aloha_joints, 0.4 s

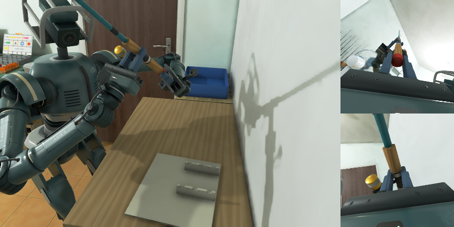R joints 63 40 -40 103 11 29 -89, 473 -90 528, 7 73 67, 100 -2 -8, 21. L joints 96 47 -98 104 58 48 80, 469 35 438, 5 -83 56, -82 28 50, 27. Torso joints 331. Base. Camera 932 -688 699, -45 78 -44, 86 51 3
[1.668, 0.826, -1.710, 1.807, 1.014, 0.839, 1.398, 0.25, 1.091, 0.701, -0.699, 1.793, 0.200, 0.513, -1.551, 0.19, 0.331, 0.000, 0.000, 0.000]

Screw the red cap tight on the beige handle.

[1.680, 0.828, -1.726, 1.812, 1.038, 0.845, 1.602, 0.19, 1.094, 0.711, -0.701, 1.809, 0.205, 0.484, -1.540, 0.00, 0.331, 0.000, 0.000, 0.000]
